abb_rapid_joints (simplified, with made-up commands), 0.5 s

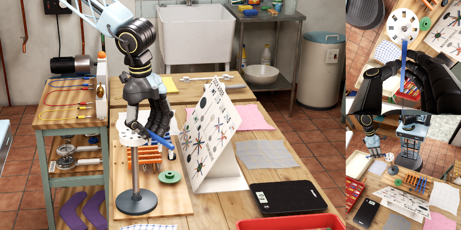R joints -43 20 -63 115 28 54 -63, 615 -84 1108, 11 5 -99, 87 48 12, 6, tips 0 -15 175, 30 14 178, 0 14 178, -30 14 178. Torso joints 493. Camera 499 -1281 1714, 14 90 -42, 99 -15 0
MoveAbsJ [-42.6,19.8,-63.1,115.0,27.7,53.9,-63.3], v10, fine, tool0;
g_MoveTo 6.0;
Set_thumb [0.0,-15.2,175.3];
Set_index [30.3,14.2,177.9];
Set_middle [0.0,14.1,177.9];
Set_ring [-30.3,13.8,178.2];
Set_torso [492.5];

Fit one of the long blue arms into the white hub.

MoveAbsJ [-41.1,20.7,-61.7,115.8,29.0,52.5,-64.5], v30, fine, tool0;
g_MoveTo 0.0;
Set_thumb [0.0,5.9,165.3];
Set_index [30.3,1.2,172.9];
Set_middle [0.0,1.4,173.1];
Set_ring [-30.3,0.0,172.3];
